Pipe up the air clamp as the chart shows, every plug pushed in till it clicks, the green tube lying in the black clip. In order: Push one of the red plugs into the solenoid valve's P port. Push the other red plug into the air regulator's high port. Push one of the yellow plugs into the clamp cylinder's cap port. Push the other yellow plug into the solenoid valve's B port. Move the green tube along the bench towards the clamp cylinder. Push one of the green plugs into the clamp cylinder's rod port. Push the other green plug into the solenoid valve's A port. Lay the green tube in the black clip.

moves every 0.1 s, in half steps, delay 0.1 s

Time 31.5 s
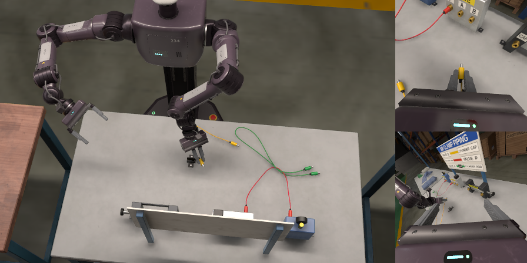C563 R397908452576539448436536433110e338899563 L496967443527576441409500458013e524857481

L421504439500536502500e529556487
L437510437500534502500e526546491
L455516436500534502500e526536495
L469520433498532502500e528536497
L479524431498530502500e524538497
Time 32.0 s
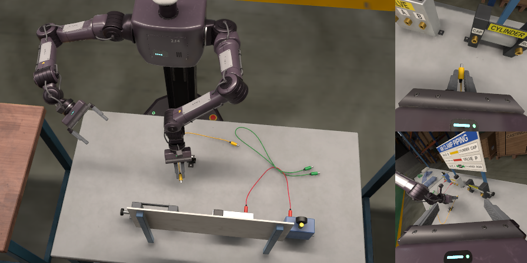C563 R398908452576539448436536433110e338899563 L476969425506576435400501491013e530869478

L488522443500524502500e520532499
L498516460500518502500e520530499
L501508480e512524499
L504502496
hold
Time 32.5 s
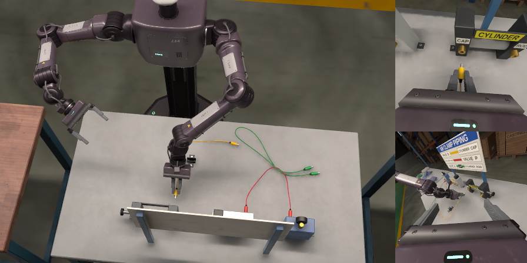C563 R398908452576539448436536433110e338899563 L472974411493576435401500511013e536877478

hold
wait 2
L504500502
L504500504
hold
hold
